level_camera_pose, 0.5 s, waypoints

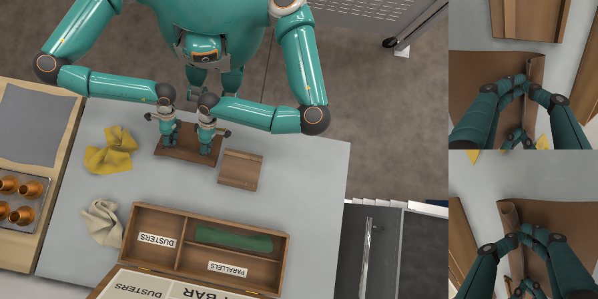R -199 924 179, -9 87 -48, 20 48 85, 0, tips 0 -6 146, 12 4 147, -12 4 147. L -68 923 149, -10 87 -48, -20 -49 -85, 0, tips 0 6 145, 12 -4 146, -12 -5 146. Base. Camera 1804, 0 99 17, 100 0 0
R450731295491587452520548585000t500500500i500500500m500500500 L483731287490587452480451415000t500500500i500500500m500500500 B500500500

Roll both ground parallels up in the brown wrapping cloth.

R450732295491588453520548585000t500527483i500479489m500478488 Lt500475485i500519489m500520489
